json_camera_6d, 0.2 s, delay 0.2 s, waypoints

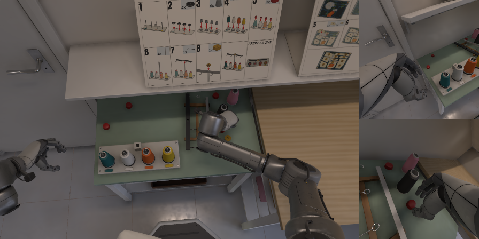R 191 28 1196, 0 41 91, 81 -53 24, 36, tips 14 25 134, 25 77 135, 7 78 135, -11 43 71. L -425 138 961, 34 39 86, -1 91 -41, 47, tips 13 -19 134, 26 -82 135, 7 -82 135, -11 -44 71. Base. Camera 1884, 0 -41 -91
{"right": {"position": [0.191, 0.028, 1.196], "rotation": [-0.581, -0.741, 0.336, 0.814, -0.529, 0.240], "gripper": 0.036, "thumb": [0.014, 0.025, 0.134], "index": [0.025, 0.077, 0.135], "middle": [0.007, 0.078, 0.135], "ring": [-0.011, 0.043, 0.071]}, "left": {"position": [-0.425, 0.138, 0.961], "rotation": [0.939, -0.135, -0.315, -0.006, 0.913, -0.409], "gripper": 0.047, "thumb": [0.013, -0.019, 0.134], "index": [0.026, -0.082, 0.135], "middle": [0.007, -0.082, 0.135], "ring": [-0.011, -0.044, 0.071]}, "base": [0.000, 0.000, 0.000]}

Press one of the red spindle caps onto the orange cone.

{"right": {"position": [0.191, 0.030, 1.202], "rotation": [-0.570, -0.749, 0.337, 0.821, -0.521, 0.232], "gripper": 0.037, "thumb": [0.015, 0.025, 0.134], "index": [0.025, 0.077, 0.135], "middle": [0.007, 0.078, 0.135], "ring": [-0.011, 0.043, 0.072]}, "left": {"position": [-0.425, 0.138, 0.960], "rotation": [0.939, -0.140, -0.314, 0.001, 0.914, -0.405], "gripper": 0.047, "thumb": [0.014, -0.019, 0.134], "index": [0.026, -0.082, 0.135], "middle": [0.007, -0.082, 0.135], "ring": [-0.011, -0.044, 0.072]}, "base": [0.000, 0.000, -0.001]}
